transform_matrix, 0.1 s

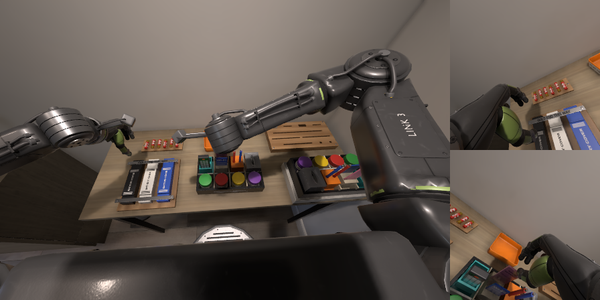R 422 -7 206, 14 -5 -99, 99 -1 14, 14, tips 15 33 124, 24 61 126, 6 61 125, -10 40 66, -22 39 60. L 423 313 201, 0 0 -100, -97 -25 0, 57, tips 15 -10 124, 24 -83 126, 7 -83 125, -10 -41 66, -22 -39 60. Base. Head -3 56. Camera 94 -2 622, 56 -4 -83, -6 -100 0
right matrix: 0.017 0.990 0.137 0.422 0.999 -0.011 -0.045 -0.007 -0.043 0.138 -0.990 0.206; gripper: 0.014; thumb: 0.015 0.033 0.124; index: 0.024 0.061 0.126; middle: 0.006 0.061 0.125; ring: -0.010 0.040 0.066; little: -0.022 0.039 0.060
left matrix: 0.252 -0.968 -0.002 0.423 -0.968 -0.252 0.003 0.313 -0.004 0.001 -1.000 0.201; gripper: 0.057; thumb: 0.015 -0.010 0.124; index: 0.024 -0.083 0.126; middle: 0.007 -0.083 0.125; ring: -0.010 -0.041 0.066; little: -0.022 -0.039 0.060
base: 0.000 0.000 0.000
head: -0.060 0.973

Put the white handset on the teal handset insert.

right matrix: 0.015 0.990 0.142 0.445 0.999 -0.009 -0.042 -0.038 -0.040 0.143 -0.989 0.215; gripper: 0.029; thumb: 0.015 0.025 0.124; index: 0.024 0.069 0.125; middle: 0.006 0.069 0.125; ring: -0.010 0.040 0.065; little: -0.021 0.039 0.060
left matrix: 0.252 -0.968 -0.002 0.423 -0.968 -0.252 0.005 0.313 -0.005 0.001 -1.000 0.201; thumb: 0.015 -0.011 0.124; little: -0.021 -0.039 0.060
head: -0.060 0.971
